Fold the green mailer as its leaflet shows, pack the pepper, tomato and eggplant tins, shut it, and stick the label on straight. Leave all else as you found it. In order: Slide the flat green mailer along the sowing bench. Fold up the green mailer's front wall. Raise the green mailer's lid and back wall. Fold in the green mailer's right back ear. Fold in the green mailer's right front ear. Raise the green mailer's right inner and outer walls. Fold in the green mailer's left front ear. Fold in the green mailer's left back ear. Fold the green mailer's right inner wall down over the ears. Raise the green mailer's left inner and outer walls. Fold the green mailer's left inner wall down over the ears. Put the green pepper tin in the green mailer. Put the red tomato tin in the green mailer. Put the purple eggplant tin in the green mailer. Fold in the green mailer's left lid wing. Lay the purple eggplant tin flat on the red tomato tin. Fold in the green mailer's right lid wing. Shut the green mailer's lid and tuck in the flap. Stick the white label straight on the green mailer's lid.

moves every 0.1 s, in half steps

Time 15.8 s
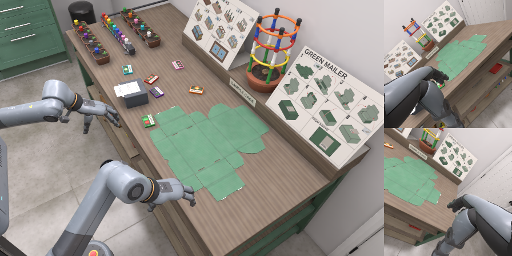C549 R486698353500600500591500541096t517487622i529606624m506607625r482607621e409694288 L417708435500600501408501460096t517513622i529394623m506393625r482393621e308677409

hold
B505500494
B518500481
B534499462
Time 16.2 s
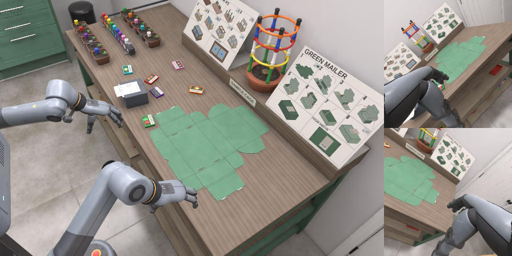C549 R490697350501600500593499538096t517487622i529606624m506607625r482607621e411694288 L423707434501600501407501463096t517513622i529394623m506393625r482393621e312677411

R511506501 L513504502 B545498448
B550497444
B546498450
B535499464
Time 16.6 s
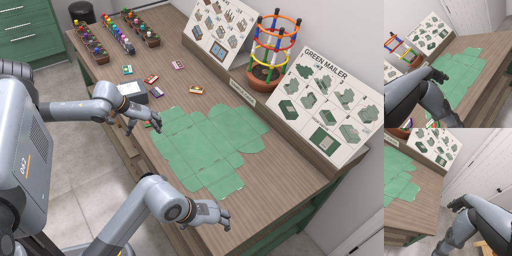C549 R513699336499600499597501523096t517487622i529606623m506607625r482607621e422694287 L461709430500600500402500478096t517513622i529394623m506393625r482393621e344677424

B519499481
R486492503 L484494501 B507500500
B505500520
B511500539
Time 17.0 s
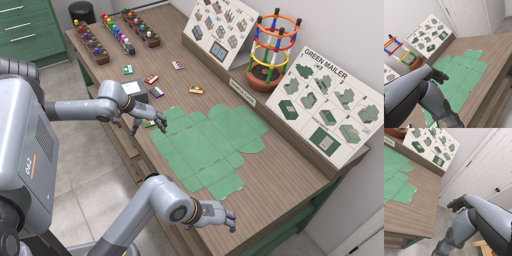C549 R515698339501600500597499524096t517487622i529606623m506607625r482607621e427694288 L461708431501600501403501477096t517513622i529394623m506393625r482393621e351677426

B517501554
R512506504 B521501563
L503504503 B523501567
B522501564
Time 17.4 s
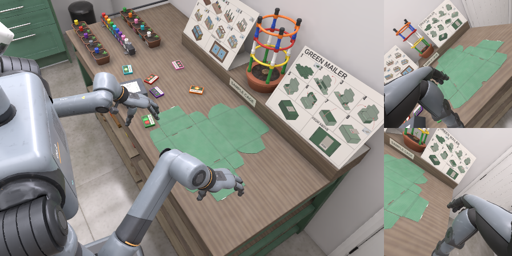C549 R524699366500600500591500541096t517487622i529606623m506607625r482607621e444694298 L453708447500600500409500459096t517513622i529394623m506393625r482393621e345677421

B519501558
B515501546
L501498497 B510500529
R501500496
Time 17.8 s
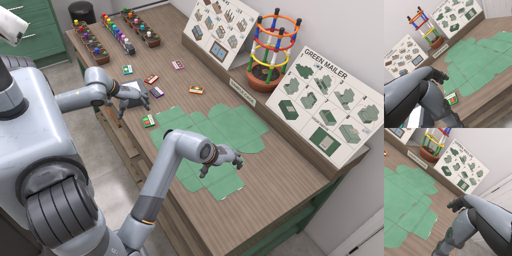C549 R524699385500600499585500552096t517487622i529606623m506607625r482607621e456694309 L445708456500600500414501448096t517513622i529394623m506393625r482393621e340677416

hold
L499498496
hold
R500500500
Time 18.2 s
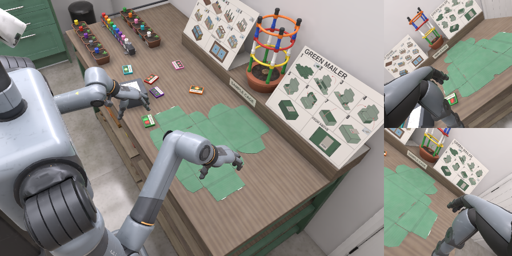C549 R524698383500600500586500552096t517487622i529606623m506607625r482607621e456694309 L445708455500600501414501449096t517513622i529394623m506393625r482393621e340677416

hold
hold
hold
hold
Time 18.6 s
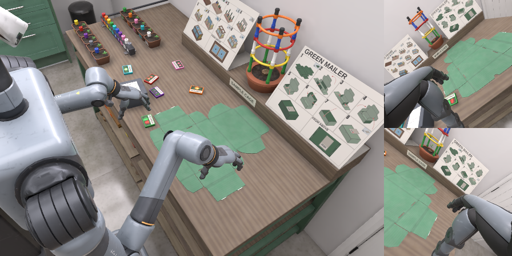C549 R524698383500600500586500552096t517487622i529606623m506607625r482607621e456694309 L445708455500600501414501449096t517513622i529394623m506393625r482393621e341677416

Rm500498500
Rm500481499r501490501
Rm500456486r504458495
Ri500499500m500446464r505437468
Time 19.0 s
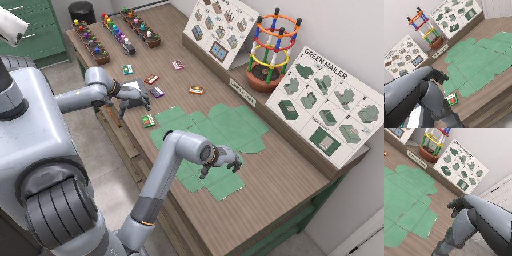C549 R524698383500600500586500552085t517487622i529606624m506572616r485576620e456694309 L445708455500600501414501449096t517513622i529394623m506393625r482393621e341677416

Rm500460458r503450449
Rm500483470r501479455
hold
Rm500499494r500500493
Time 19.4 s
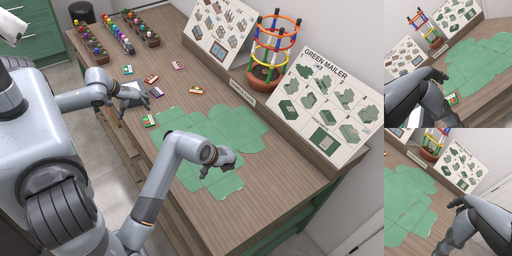C549 R524698383500600500586500552071t517487622i529605624m506544579r487540568e456694309 L445708455500600501414501449096t517513622i529394623m506393625r482393621e340677416

Rm500500496r500500498 Lt500499501i500497499m500496500r500497499
Rr500500499 Lt501493502i501494497m500487496r499487495
Lm500487496r499487495
Li501494497m500487495r499487494
